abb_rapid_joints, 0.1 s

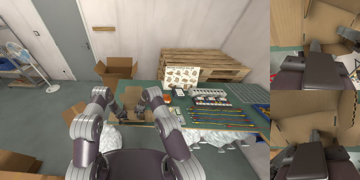R joints -17 69 -3 92 24 17 -6, 500 -24 16, 8 15 -99, 1 -99 -15, 0. L joints -4 44 34 89 76 21 -70, 450 87 31, 10 -35 -93, -3 -94 35, 0. Torso joints 840. Base. Camera 21 1 840, 71 0 -70, 0 -100 0
T_ROB_R: MoveAbsJ [-17.2,69.3,-3.3,91.5,24.4,17.2,-6.0], vmax, fine, tool0;
T_ROB_R: g_MoveTo 0.0;
T_ROB_L: MoveAbsJ [-3.8,44.3,34.0,88.8,76.0,20.5,-70.3], vmax, fine, tool0;
T_ROB_L: g_MoveTo 0.0;
Set_torso [840.4];
Set_base [0.0,0.0,0.0];

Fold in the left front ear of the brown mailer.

T_ROB_R: MoveAbsJ [-17.2,70.5,-3.0,90.8,25.2,16.3,-6.8], vmax, fine, tool0;
T_ROB_L: MoveAbsJ [-0.2,47.9,29.0,88.4,68.5,22.0,-66.0], vmax, fine, tool0;
Set_base [0.0,-0.1,0.0];
